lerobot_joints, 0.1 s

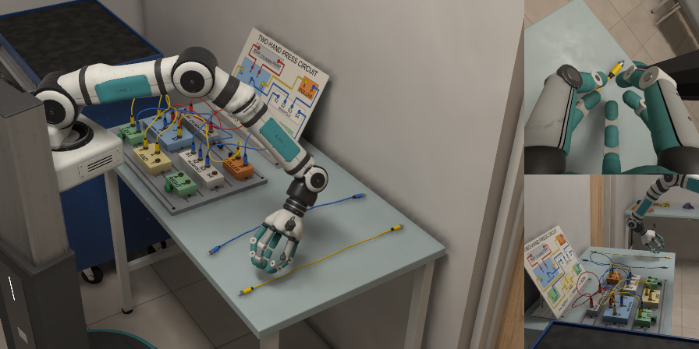R joints 49 69 72 -36 74 -104, 300 -485 64, -71 -5 -71, 15 96 -22, 29, tips 0 -22 146, 21 -6 146, 13 18 146, -14 18 147, -21 -7 147. Torso joints 793. Base. Camera -770 -1561 1346, 58 59 -55, 71 -70 0
{"j1.pos": 48.6, "j2.pos": 68.9, "j3.pos": 71.8, "j4.pos": -35.7, "j5.pos": 74.1, "j6.pos": -103.7, "grip.pos": 18, "thumb_x.pos": 0.0, "thumb_y.pos": -22.2, "thumb_z.pos": 146.5, "index_x.pos": 20.7, "index_y.pos": -6.5, "index_z.pos": 146.4, "middle_x.pos": 13.3, "middle_y.pos": 18.2, "middle_z.pos": 146.4, "ring_x.pos": -13.5, "ring_y.pos": 18.3, "ring_z.pos": 146.8, "little_x.pos": -21.4, "little_y.pos": -7.0, "little_z.pos": 146.7, "t1.pos": 792.9, "forward.pos": 0.0, "left.pos": 0.0, "turn_left.pos": 0.0}

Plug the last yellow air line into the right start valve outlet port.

{"j1.pos": 49.0, "j2.pos": 68.7, "j3.pos": 72.4, "j4.pos": -35.6, "j5.pos": 73.2, "j6.pos": -103.3, "grip.pos": 18, "thumb_x.pos": 0.0, "thumb_y.pos": -21.9, "thumb_z.pos": 146.4, "index_x.pos": 20.9, "index_y.pos": -6.3, "index_z.pos": 146.1, "middle_x.pos": 12.8, "middle_y.pos": 17.5, "middle_z.pos": 146.2, "ring_x.pos": -13.6, "ring_y.pos": 18.5, "ring_z.pos": 146.9, "little_x.pos": -21.7, "little_y.pos": -6.7, "little_z.pos": 146.8, "t1.pos": 792.9, "forward.pos": 0.1, "left.pos": -0.2, "turn_left.pos": 0.0}
